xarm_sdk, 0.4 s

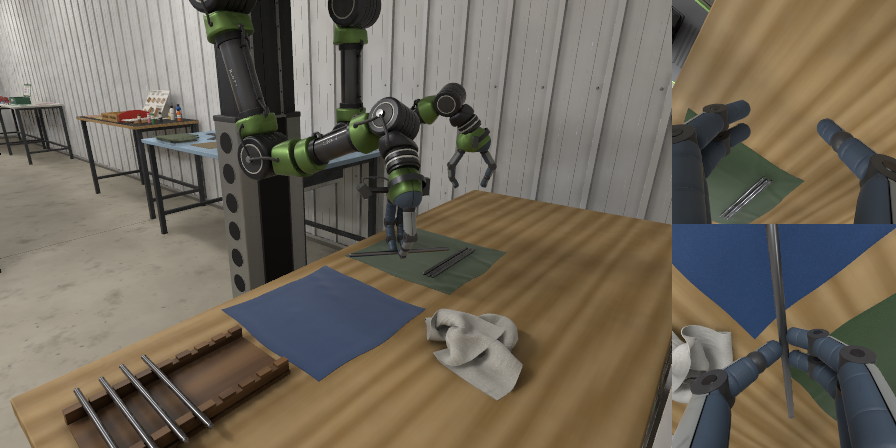R 564 -196 967, 0 -1 -100, -81 58 0, 3, tips 0 -10 145, 12 10 146, -12 10 146. L 450 297 983, 0 0 -100, 82 57 0, 60, tips 0 39 146, 12 -38 147, -12 -38 147. Base. Camera 980 -808 1279, -65 68 -34, 73 69 -1
right.set_servo_cartesian([563.9, -195.7, 967.1, -179.8, -0.5, -125.6])
right.set_gripper_position(19)
right.move_thumb(0.0, -9.9, 144.7)
right.move_index(11.5, 10.1, 146.2)
right.move_middle(-11.5, 10.0, 146.3)
left.set_servo_cartesian([450.4, 297.4, 982.8, 179.8, 0.1, 125.0])
left.set_gripper_position(403)
left.move_thumb(0.0, 39.0, 145.7)
left.move_index(11.5, -37.9, 146.8)
left.move_middle(-11.5, -37.9, 146.8)
base.move(0.0, 0.0, 0.0)

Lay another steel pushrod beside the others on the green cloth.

right.set_servo_cartesian([552.6, -87.8, 948.1, -179.9, 0.1, -107.6])
right.set_gripper_position(0)
right.move_thumb(0.0, 0.3, 140.6)
right.move_index(11.5, 0.5, 142.5)
right.move_middle(-11.5, 0.7, 142.6)
left.set_servo_cartesian([450.2, 297.5, 982.8, 179.8, 0.1, 125.0])
left.move_thumb(0.0, 39.2, 145.7)
left.move_index(11.5, -37.8, 146.9)
left.move_middle(-11.5, -37.8, 146.9)
base.move(0.0, 0.1, 0.0)
